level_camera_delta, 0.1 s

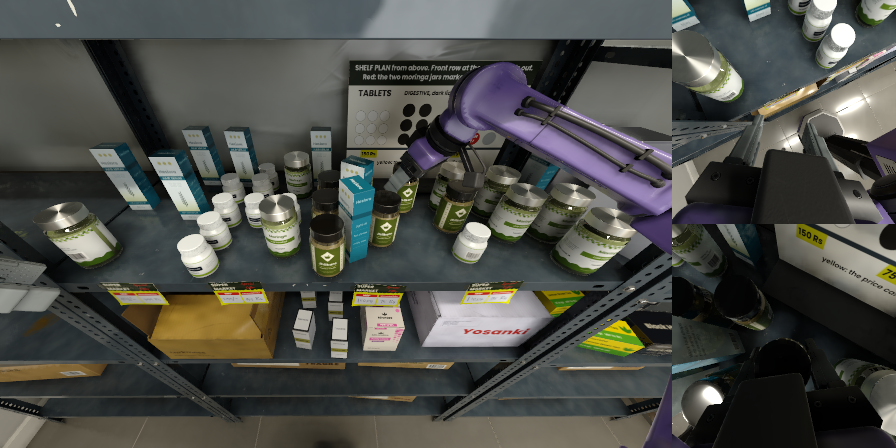R 144 248 438, -31 87 39, 76 -2 65, 59. L -396 249 173, 27 86 43, 82 3 -58, 57. Base. Head 0 40. Camera 1551, 0 64 77, 100 0 0

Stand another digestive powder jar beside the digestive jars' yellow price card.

R520499453501499494494 L503490526501503524500 B500500500
